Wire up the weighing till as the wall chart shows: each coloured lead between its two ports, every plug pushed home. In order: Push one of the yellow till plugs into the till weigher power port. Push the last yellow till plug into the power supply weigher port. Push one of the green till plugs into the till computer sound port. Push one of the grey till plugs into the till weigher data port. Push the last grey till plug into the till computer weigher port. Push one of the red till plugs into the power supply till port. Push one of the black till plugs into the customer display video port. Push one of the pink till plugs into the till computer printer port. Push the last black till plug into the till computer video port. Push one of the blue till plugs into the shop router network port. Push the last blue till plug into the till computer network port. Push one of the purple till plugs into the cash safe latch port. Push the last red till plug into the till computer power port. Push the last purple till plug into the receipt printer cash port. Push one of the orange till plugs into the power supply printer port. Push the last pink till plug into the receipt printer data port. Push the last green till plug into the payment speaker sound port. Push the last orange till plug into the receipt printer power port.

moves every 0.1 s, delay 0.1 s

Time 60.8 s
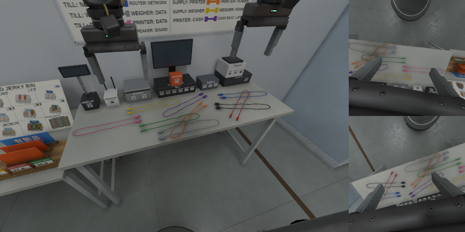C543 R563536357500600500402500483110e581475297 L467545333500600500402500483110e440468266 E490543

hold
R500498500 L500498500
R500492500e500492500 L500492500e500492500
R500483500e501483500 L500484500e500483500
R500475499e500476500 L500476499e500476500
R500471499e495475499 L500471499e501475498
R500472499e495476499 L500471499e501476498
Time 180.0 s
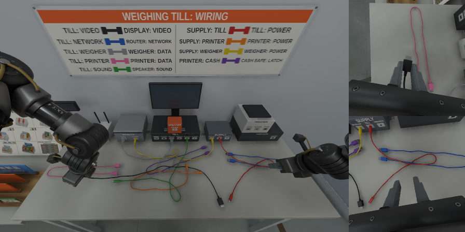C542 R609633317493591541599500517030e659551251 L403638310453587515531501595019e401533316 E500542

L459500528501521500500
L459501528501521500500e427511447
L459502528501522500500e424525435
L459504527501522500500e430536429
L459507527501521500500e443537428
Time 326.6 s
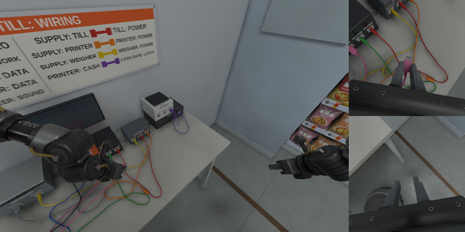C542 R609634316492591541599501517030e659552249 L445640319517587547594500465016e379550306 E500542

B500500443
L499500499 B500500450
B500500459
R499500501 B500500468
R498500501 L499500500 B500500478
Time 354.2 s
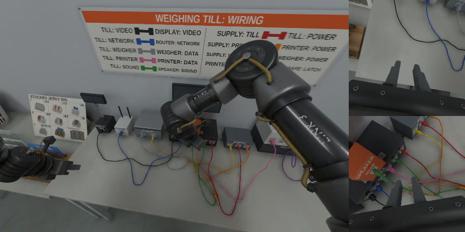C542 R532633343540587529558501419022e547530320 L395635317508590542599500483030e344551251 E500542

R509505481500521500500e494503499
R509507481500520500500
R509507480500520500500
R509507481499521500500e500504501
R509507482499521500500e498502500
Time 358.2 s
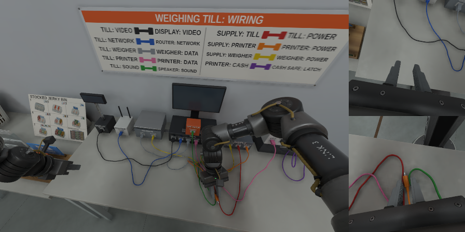C542 R549667296514587452404500473016e585568321 L395634317507590542599500483030e344551251 E500542

hold
R500501500500500500486
hold
hold
hold
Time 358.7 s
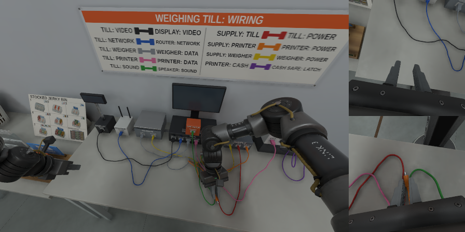C542 R549667297514586452404500473011e585568321 L395635317508590542599500483030e344551251 E500542

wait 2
R500496500
R500491500
R501484500500495501500
R502478500500490500500
R505472500500484500500
R508470500500481500500
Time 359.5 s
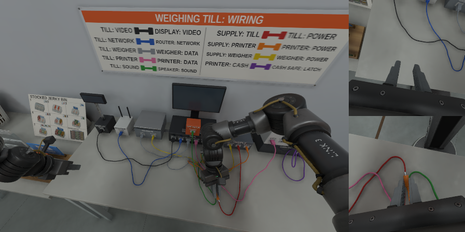C542 R549661297516587453406500467011e585563322 L395634317507590542599500483030e344551251 E500542

R513469499499480500500
R517471499499480499500e491467504
R522474499500479499500e490461502
R526477500500479500500e495465499
R529481502500479500500e504474498
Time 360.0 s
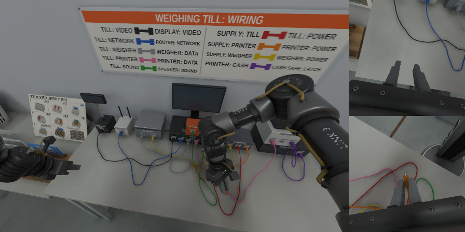C542 R556647296531587461422500438011e581548323 L395634317507590542599500483030e344551251 E500542

R531485505499480500500e507481497
R532490508500480500500
R534493509500480499500
R534495509500479499500
R533496510500479500500
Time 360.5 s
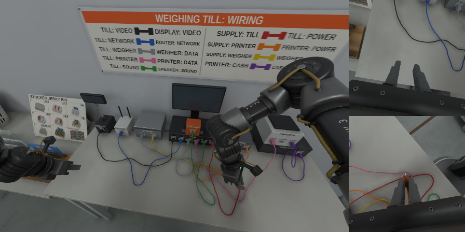C542 R571641299542587474448500415011e585539322 L395635317507590542599500483030e344551251 E500542

R533497511500480500500
R533498512500480500500
R533499512500479500500
R532499512501479500500
R532500512501480500500e520495492
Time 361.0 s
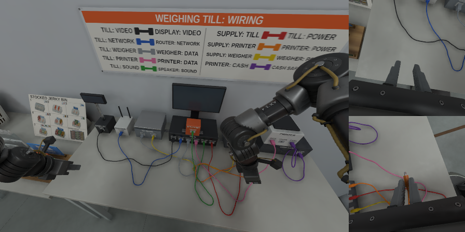C542 R587640305549587490481499402011e594536319 L395635317508590542599500483030e344551251 E500542

R532500512500480500500e523496490
R531500512500479500500
R531499511500479500500
R532500511501479500500
R532500511501479500500
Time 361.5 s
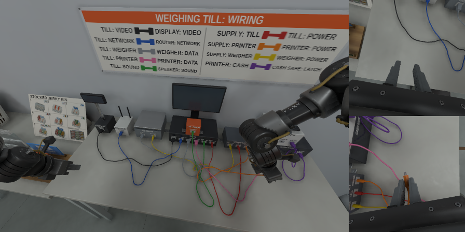C542 R603639310549587507516499401011e607534314 L395635317508590542599500483030e344551251 E500542

R531500511501480500500e547506471
R531500511501480500500e550506465
R531500511500479500500
R529500510500480500500e551509453
R520500506501487500500
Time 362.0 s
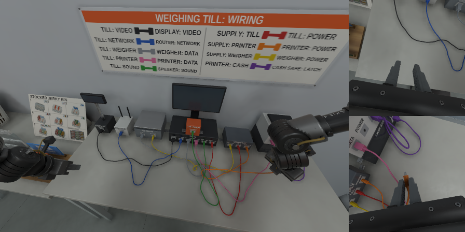C542 R618640316543587524549500413011e630536299 L395635317508590542599500483030e344551251 E500542

hold
hold
R498499501500500499500
hold
hold
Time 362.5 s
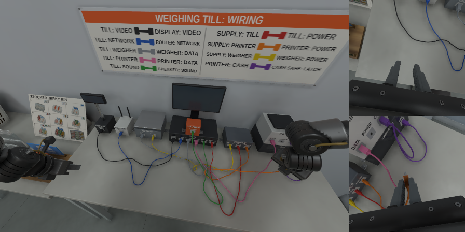C542 R623639317541586530559500419011e639538290 L395635317508590542599500483030e344551251 E500542

hold
hold
R500500500
hold
hold
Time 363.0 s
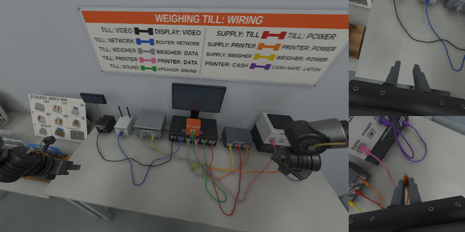C542 R623639318541586530559500419011e639538290 L395634317507590542599500483030e344551251 E500542

R502500500500498500500
R511501503500492501500e524513471
R521501507500485501500e542524444
R530501510500480501500e548529425
R532501512500479500500e538528428
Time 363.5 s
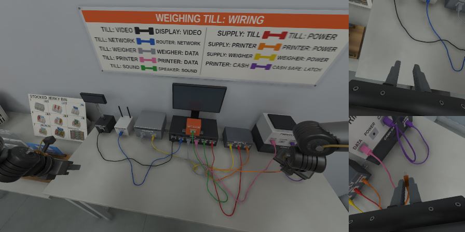C542 R625640318539587532564500423011e647542280 L396635317508590542599500483030e345551251 E500542

R529500517501479500500e526524437
R524499522501479500500
R517498528501479500500
R511498531501478500500
R506499528501478500500
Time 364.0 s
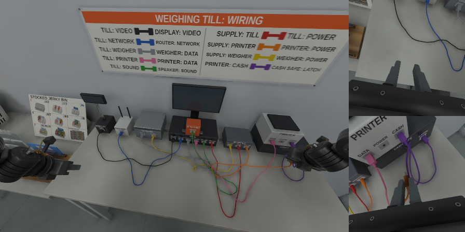C542 R639640328524587543588500452011e658552255 L395635317508590542599500483030e344551251 E500542

R503500523501479500500
R501500517501482500500
R500499512501486500500
R499499506501492500500
hold
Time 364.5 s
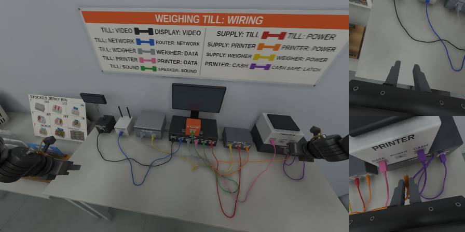C542 R640640338509587549598500482011e659552254 L395635317507590542599500483030e344551251 E500542

R500500500500499500500
hold
hold
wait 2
R501500505
R503500511
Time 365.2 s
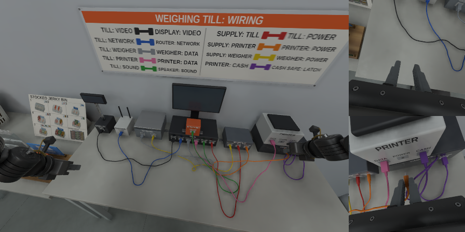C542 R640640339508587549599500485011e659553253 L395635317507590542599500483030e344551251 E500542

R503500517
R503500518
R503499515
R502499511
R501499507
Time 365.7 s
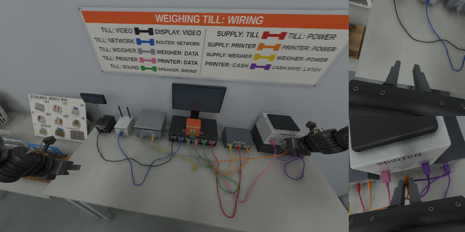C542 R642640345507587549599500485011e657552259 L395635317507590542599500483030e344551251 E500542

R501500506
R501500505
R501500506
R501500507
R501500508 L500500500
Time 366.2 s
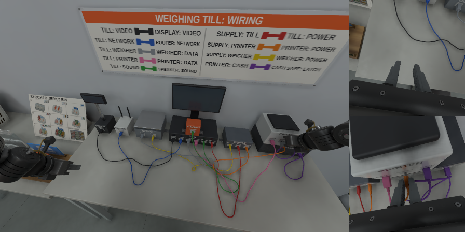C542 R642640348507587549599500485011e656552262 L395635317508590542599500483030e344551251 E500542

hold
hold
hold
R501500509
R501500512
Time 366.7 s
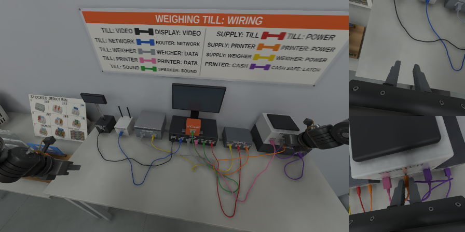C542 R642640349507587548599500485011e656552263 L395635317508590542599500483030e344551252 E500542

R502500514
R502500514
hold
hold
R500500507
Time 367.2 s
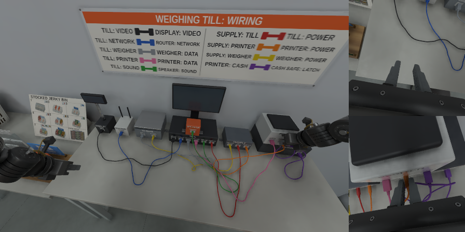C542 R643641351507588547599500485011e655552266 L395635317508590542599500483030e344551252 E500542

R500500504e502498497
R499500501 L500501502
R499499499
R499499499 L500501501
hold
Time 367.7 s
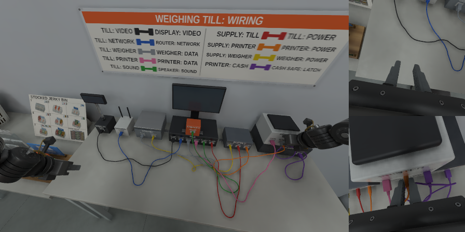C542 R642641350508587549599500485011e655552263 L395635317507590542599500483030e344551251 E500542

hold
hold
R499500499500500500511
hold
hold
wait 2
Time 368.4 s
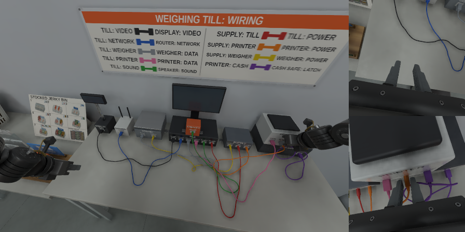C542 R642641350508587549599500484018e656552263 L395635317507590542599500483030e344551251 E500542

hold
R500497498
R499493495
R497487489500499500500
R496481482499496500500
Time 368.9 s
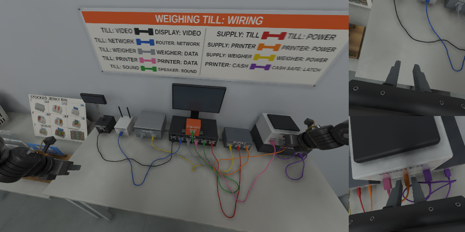C542 R642640349508587549599500485022e656552262 L395635317507590542599500483030e344551251 E500542

R490478474499494501508
R480481468498492501500
R470489465497492500500
R464497466497491500500
R460504467497491500500
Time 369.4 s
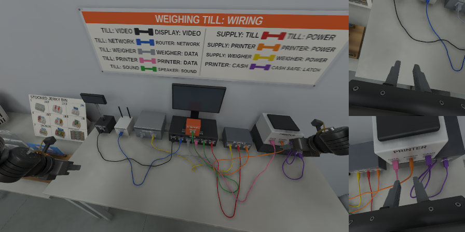C542 R635631336503588548600500494030e659551251 L395635317507590542599500483030e344551251 E500542

R460508467497491500500
R461508469497491500500
R465507473497491500500
R471506478497491500500
R478505484498492500500
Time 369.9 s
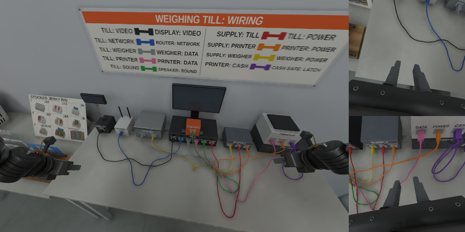C542 R616634321496590544600499510030e660552248 L395635317507590542599500483030e344551251 E500542

R486503490498495501500
R494501495499498501500
hold
R500500500
hold
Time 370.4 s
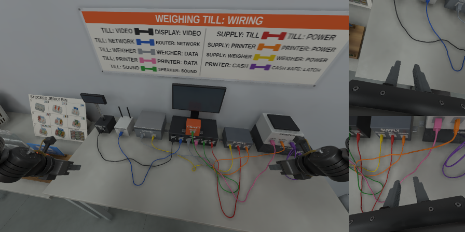C542 R610635316493591542599500517030e660552249 L395635317507590542599500483030e344551251 E500542

hold
hold
hold
hold
hold
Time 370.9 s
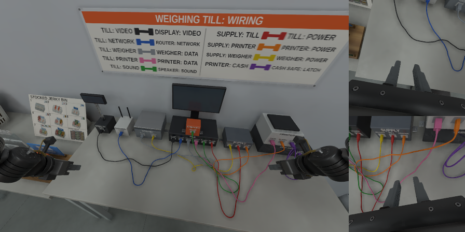C542 R610635316493591542599500517030e660552249 L395635317508590542599500483030e344551251 E500542

hold
hold
hold
hold
hold
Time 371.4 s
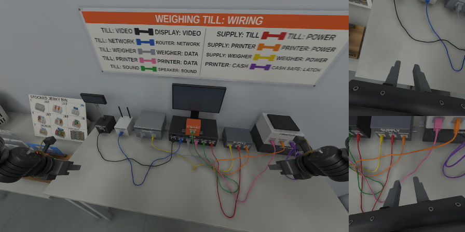C542 R610635316493591542599500517030e660552249 L395635317507590542599500483030e344551251 E500542

done
